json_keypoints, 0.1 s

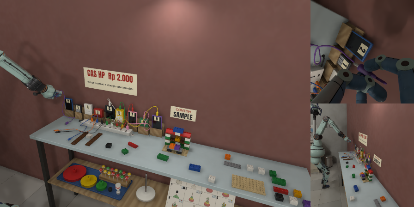R 526 -279 208, 76 -8 -65, 63 -18 75, 20, tips 0 27 100, 13 5 131, -12 5 131. Base. Camera -873 -1182 829, 91 12 -39, 14 -99 4
{"arm": {"points": [435.7, -269.6, 285.6, 513.8, -275.4, 192.5, 539.0, -282.7, 222.7], "thumb": [0.0, 27.4, 100.0], "index": [12.8, 4.6, 131.3], "middle": [-12.0, 5.1, 131.0]}, "base": [0.0, 0.0, 0.000]}

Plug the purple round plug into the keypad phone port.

{"arm": {"points": [463.3, -301.7, 273.4, 550.4, -316.6, 191.2, 565.2, -320.3, 211.4], "thumb": [0.0, 27.4, 99.9], "index": [4.4, 4.3, 126.3], "middle": [-3.6, 4.5, 126.3]}, "base": [0.0, -0.1, 0.000]}
